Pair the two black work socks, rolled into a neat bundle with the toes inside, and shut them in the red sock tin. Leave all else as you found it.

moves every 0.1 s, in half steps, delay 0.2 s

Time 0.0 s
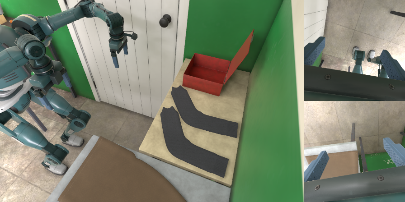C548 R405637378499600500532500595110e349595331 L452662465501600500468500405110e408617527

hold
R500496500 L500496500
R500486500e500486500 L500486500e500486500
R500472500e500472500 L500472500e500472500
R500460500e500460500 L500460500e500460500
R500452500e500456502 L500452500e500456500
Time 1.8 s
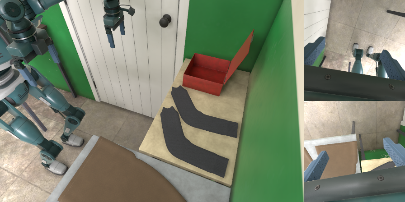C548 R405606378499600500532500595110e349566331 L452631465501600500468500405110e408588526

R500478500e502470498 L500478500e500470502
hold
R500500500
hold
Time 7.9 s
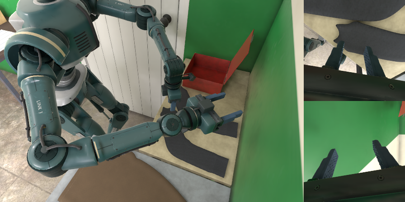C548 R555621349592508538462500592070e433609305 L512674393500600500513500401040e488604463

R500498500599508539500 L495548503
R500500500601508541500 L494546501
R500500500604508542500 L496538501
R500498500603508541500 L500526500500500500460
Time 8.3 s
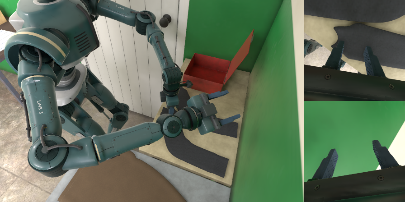C548 R555621349592508537471450582070e433610305 L511684393500600500512500401040e487610462

R500500500603508541500 L500514500
R502502500601506541500 L500512500
R502502500602506543500
R502500498604508542500
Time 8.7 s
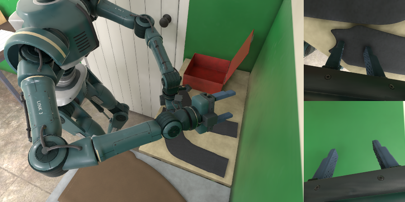C548 R555621350592508537499403523070e433611305 L511689393500600499513499401040e485613461

R502502500602508543500e500498500
R502502500601508541500
R502500498601508541500
R502504500597508540500
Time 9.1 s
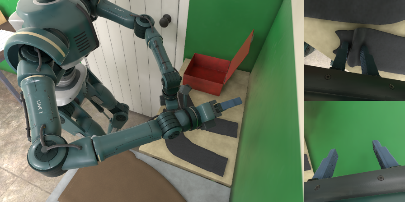C548 R555621350592508538528418450070e434609305 L511689393500600499512499401021e485613461

R502502500561504525500
hold
R502502500502500502500
R502500500
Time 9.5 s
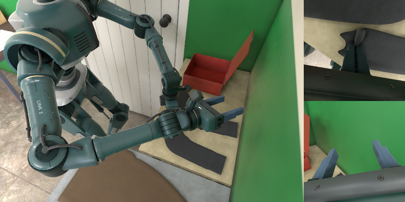C548 R555621350592508538538472412070e434610305 L511689393500600499512499401003e485613461

hold
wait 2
R502500500541504518500 L499478504504498501500
R502502500584506535500 L504448509504494501500e514466507
R500500498601508541500 L520438524504492501500e518458518
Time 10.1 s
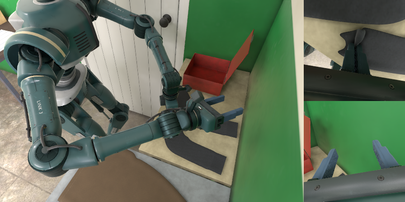C548 R555621350592508538539473412070e434610305 L511689393500600499512499401003e485613461

R498502500604508542500 L532454544504494501500
R500498500603508541500 L544476558504494501500
R500502500601508541500 L549492563504492501500
R500502500602508543500 L551500564506492501500
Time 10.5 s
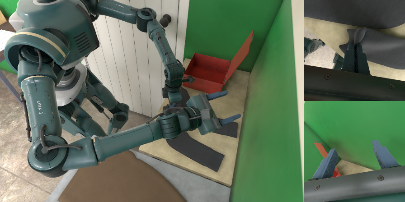C548 R555621349592508538531544416070e434609305 L514679398500600503517503401003e488606465

R502498500601508541500 L548502561506494501500
R500502500604508542500 L540504552504494501500
R500502500597508540500 L529502539504492501500
R500500500561504523500 L515502519
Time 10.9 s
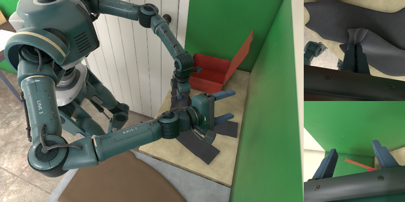C548 R555621350592508538504595470070e434609305 L525678411499600506521507403003e491605472

L506500507
R500502500502500502500
hold
hold
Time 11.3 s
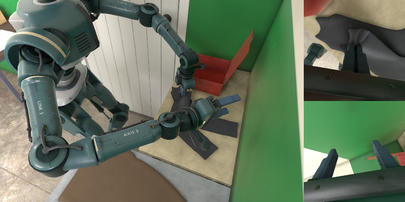C548 R555621349592507538485598516070e433610305 L529678416498600508525508403003e491606474

hold
R500500500541504518500 L497514507
R500500500584506535500 L495530513e500508510
R500502500601508541500 L496538519
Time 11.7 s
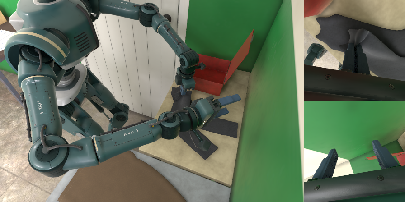C548 R555621350592508538485598516070e434610305 L529678416498600508525508403003e491606474

R500502500603508541500 L496534517
R500502500604508542500 L497532513
R500498500601508541500 L498528509
R500498500601508541500 L498516509
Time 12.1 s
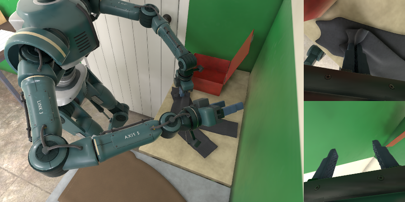C548 R555621349592508537465559573070e433610305 L528685420498600508525508403003e491608477

R498502500604508542500 L497506513500500500540
R500500500603508541500 L496504517500500502540
R500500500601508541500 L496502517500500502540
R502502500601506541500 L495502515502500500539
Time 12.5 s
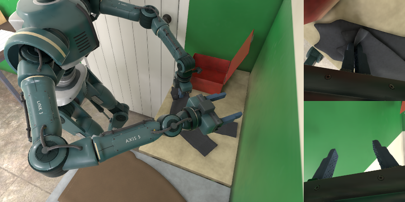C548 R555621349592508537465481592070e433610305 L527688422498600508525508403009e491610479

R502502500601506541500 L495502515
R500500500603508541500 L495502515
R500500500595508540500 L495504515500500502500
R500502500559504526500 L496504509
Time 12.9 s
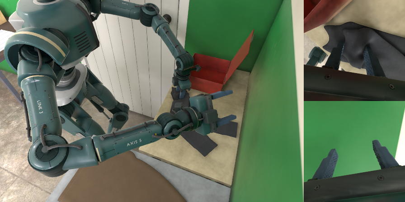C548 R555621350592508538486416552070e434609305 L527688425498600508525508403045e491609483

R502498500523502509500
L498504502
hold
R500500500506500501500 L498506502500500500500
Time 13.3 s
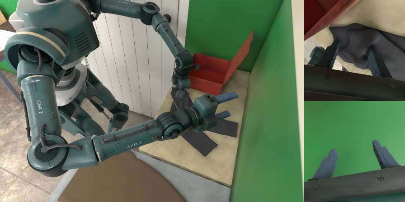C548 R555621349592508538505401509070e434609305 L526687427498600508525508403057e492609485

R500500500540504516500 L498510502489500496500
R502500498579506534500 L498512502478500495500
R500502502599508541500e499520504 L498512502483500496500e500502537
R502500500601508541500 L498508502494500499490
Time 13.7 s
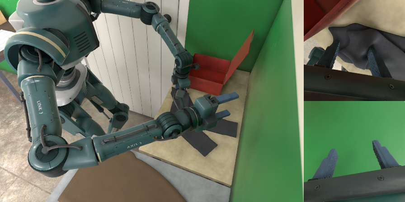C548 R555621349592508537509400497070e433610305 L526688427499600504525504403057e492609487

R500504500597506540500e498496498 L500506498500500502490
R502500498592506537500 L502506491500500502490
R502498498592508537500 L503506487500500500490
R500502502597508540500 L503506485500500500490
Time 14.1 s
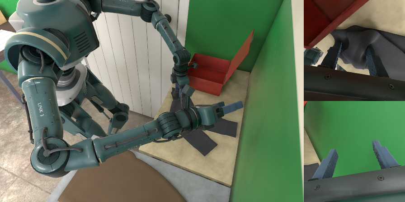C548 R555622350592508538534435432070e433612306 L526688427501600496525496403047e492609492

R502500500572506529500 L503506487502500500490
R500502500532502513500 L503504485502500500490
L503504485500500502490
L503506485500500502490
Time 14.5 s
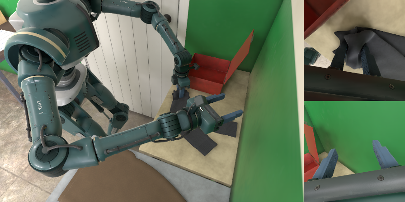C548 R555621350592508538538497408070e434610305 L527688424501600496525496403027e492610489

L500506490500500500492
L499504496500500500493
hold
hold
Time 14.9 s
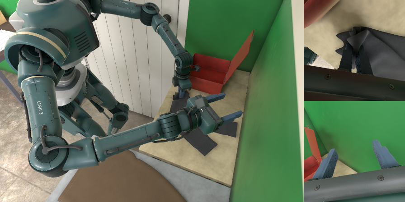C548 R555621350592508538538500408070e433610305 L528688421501600496525496403009e491610486

L500462500
L502416498500500500500
L510392490495494497500
L516394480490488494500e507446513
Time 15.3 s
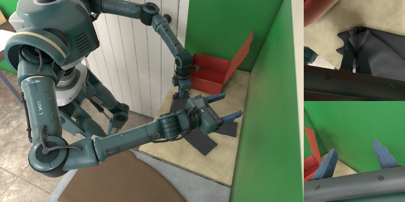C548 R555621349592508538538500408070e433611305 L527686421501600496525496403007e492609487

L525396474486484493500e506446507
R499500506 L528396469484482491500
R487492536502492500500 L529398467482482492500
R474482565502484498500 L529398467482482492500
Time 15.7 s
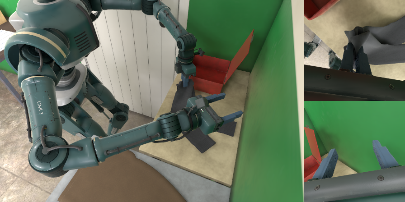C548 R555621349592508538538500408070e433611305 L531663418505599490531489406007e493598490

R463480584501480496500 L530398469481480490500
R460476587501480494500 L530398469483480489500e498454490
R454476586503478495500 L532398468483482489500e497450484
R451478583503478495500 L532400468482482492500
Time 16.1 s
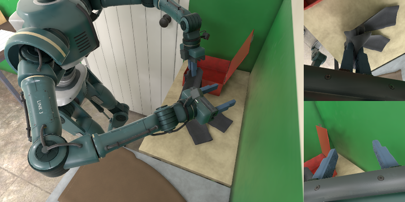C548 R551619361588506546546500411070e434609305 L537642411514597478543475413007e493590489

R448480581503478497500 L532398468482482492500
R451478576503480497500 L530400471481480490500
R458482559502484498500 L525416476483480489500
R470486540502488498500 L518442482484482491500
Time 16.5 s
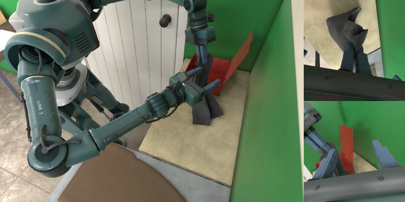C548 R541614379580502559559500420070e433610305 L544620404523592469552461424006e492580486

R484494522 L512470489488490494500
L505490497495496497500
hold
hold
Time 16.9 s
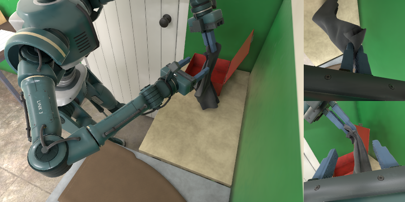C548 R534611388575500566566500425070e434609305 L548607400533587463558450435006e491576484

hold
R500500500
hold
hold
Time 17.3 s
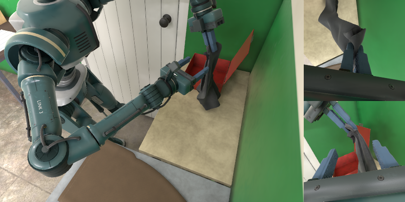C548 R534611388575500566566500425070e434609305 L548607400533587463558450435006e491576484

hold
hold
hold
hold
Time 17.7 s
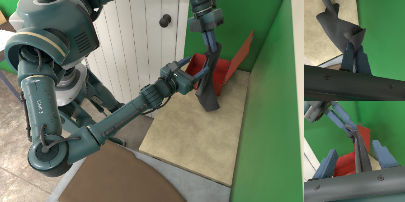C548 R534611388575500566566500425070e434609305 L548607400533587463558450435006e491576484

L477500480
L454500459e497486484
L443498447
L446498451
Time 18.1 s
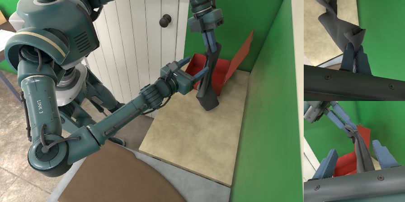C548 R534611388575500566566500425070e434609305 L546607399533587462558450436006e491576484

L456500461
L469500472
L484500485
L495500495
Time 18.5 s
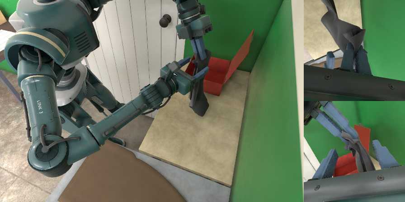C548 R534611388575500566566500425070e434609305 L535607389533587463558450435006e490573479

hold
R500500500500500500460
R500500500500500500460
R500500500500500500460
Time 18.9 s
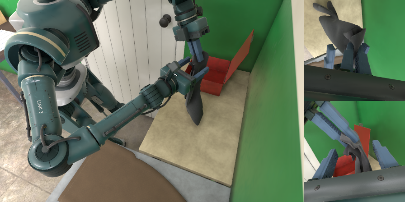C548 R534611388575500566566500425070e434609305 L533607387533587463558450435006e490573478

R500500500500500500460
R500500500500500500460
R500500500500500500462
hold
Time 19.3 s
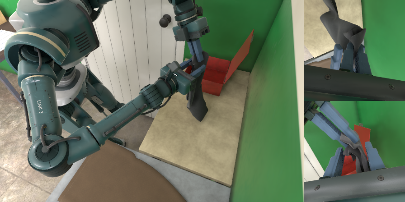C548 R534611388575500566566500425038e434609305 L533607387533587463558450435006e490573478

hold
hold
hold
hold
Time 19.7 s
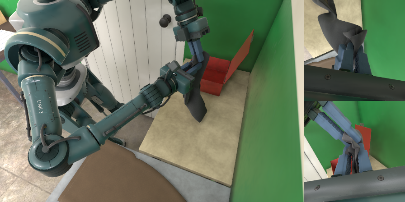C548 R534611388574500567567500426014e434609305 L533607387533586462558450436006e490573478

hold
hold
hold
hold
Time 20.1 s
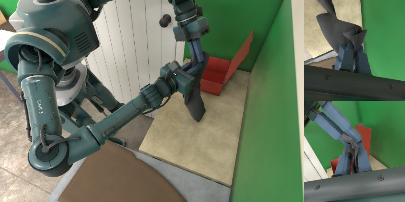C548 R534611388574500567567501426013e434609305 L533607387534586462557449436006e490573478

hold
hold
hold
hold
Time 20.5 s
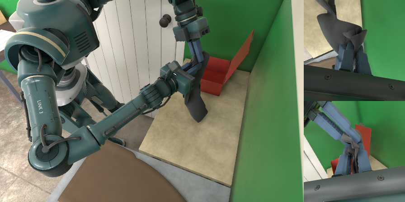C548 R534611388574500567567501426013e434609305 L533607387534586462557449436006e490573478

hold
hold
hold
hold
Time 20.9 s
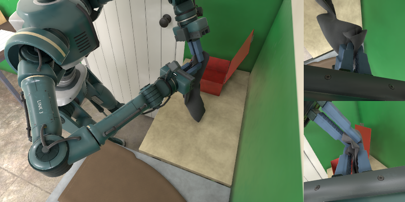C548 R534611388574500567567501426013e434609305 L533607387534586462557449436006e490573478

hold
hold
hold
hold
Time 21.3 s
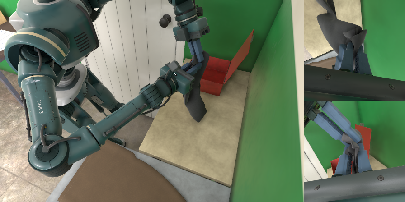C548 R534611388574500567567501426013e434609305 L533607387534586462557449436006e490573478

hold
hold
hold
hold
